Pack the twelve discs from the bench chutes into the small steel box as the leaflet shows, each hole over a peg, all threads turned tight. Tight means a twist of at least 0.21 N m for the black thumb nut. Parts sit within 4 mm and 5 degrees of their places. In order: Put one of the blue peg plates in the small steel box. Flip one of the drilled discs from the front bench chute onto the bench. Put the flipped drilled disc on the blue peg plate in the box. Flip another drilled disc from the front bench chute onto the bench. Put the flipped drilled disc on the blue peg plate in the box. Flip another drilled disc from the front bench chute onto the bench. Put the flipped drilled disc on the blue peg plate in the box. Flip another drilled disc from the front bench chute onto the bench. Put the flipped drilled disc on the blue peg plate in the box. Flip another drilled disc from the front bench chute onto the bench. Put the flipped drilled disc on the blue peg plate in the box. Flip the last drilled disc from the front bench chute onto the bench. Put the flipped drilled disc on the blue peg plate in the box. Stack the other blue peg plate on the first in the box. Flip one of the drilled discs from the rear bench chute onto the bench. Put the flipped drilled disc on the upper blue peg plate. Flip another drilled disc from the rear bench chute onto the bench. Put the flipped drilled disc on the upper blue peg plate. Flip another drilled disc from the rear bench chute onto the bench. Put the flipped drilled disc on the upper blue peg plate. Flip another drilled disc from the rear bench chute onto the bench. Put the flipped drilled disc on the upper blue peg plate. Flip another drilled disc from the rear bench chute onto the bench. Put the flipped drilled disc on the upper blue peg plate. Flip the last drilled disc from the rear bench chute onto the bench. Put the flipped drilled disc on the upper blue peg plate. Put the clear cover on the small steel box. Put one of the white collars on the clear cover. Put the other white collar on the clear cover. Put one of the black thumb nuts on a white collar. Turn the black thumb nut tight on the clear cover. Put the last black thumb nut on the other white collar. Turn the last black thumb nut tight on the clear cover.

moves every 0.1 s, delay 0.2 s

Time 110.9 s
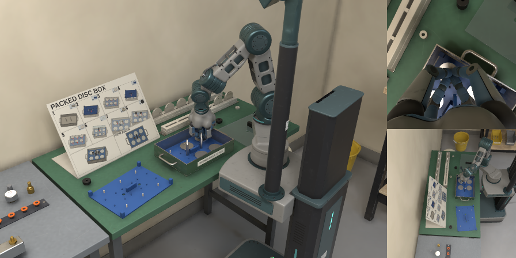C531 R510752648506594535548528417000t500490657i514500657m500508656r486500656e554639628

R498501497
R498501497
R498501497
R498500498
R498500498
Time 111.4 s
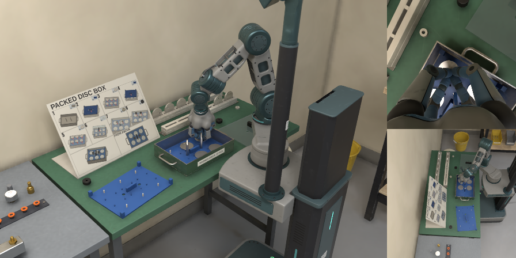C531 R509752647506594535548528416000t500490657i514500657m500508656r486500656e554640628

R498501498
R498501498
R498500498
R498500498
R498500499
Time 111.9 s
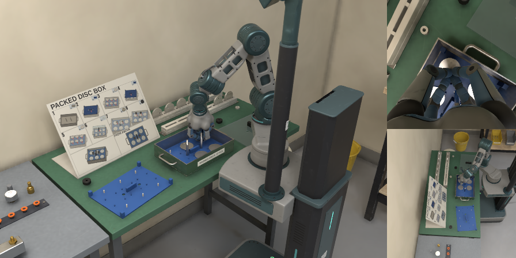C531 R508752646506594535548528417000t500490657i514500657m500508656r486500656e553640627

hold
hold
hold
hold
hold
hold
hold
hold
hold
Rm500497499
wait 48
R500500500499499500500
R500499500497496500500
